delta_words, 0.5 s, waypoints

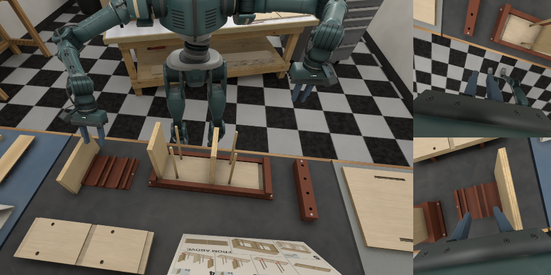R -413 639 462, -5 92 -40, -99 0 11, 50. L 318 482 536, 0 100 0, -100 0 5, 20. Base. Camera 803, 1 80 60, 100 -1 0

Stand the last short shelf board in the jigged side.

R left 85 down 4 near 36 tipaway 23 tipright 3 L right 0
